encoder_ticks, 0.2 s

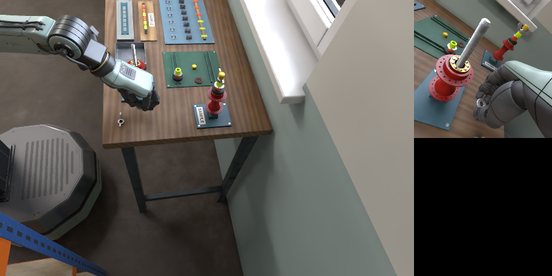R joints 23 -3 103 6 -64 -10, 536 -150 825, 0 0 -100, 97 -24 0, 17, tips 20 37 148, 30 73 150, 8 73 149, -14 48 74. Torso joints 724. Base. Camera 529 -666 1467, 23 48 -85, 96 -24 13
2305,2018,3220,2112,1321,1940,17,20,37,148,30,73,150,8,73,149,-14,48,74,724,0,0,2048

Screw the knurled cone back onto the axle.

2306,2030,3308,2109,1220,1950,2,21,48,146,30,68,148,8,68,148,-14,49,72,724,0,0,2048
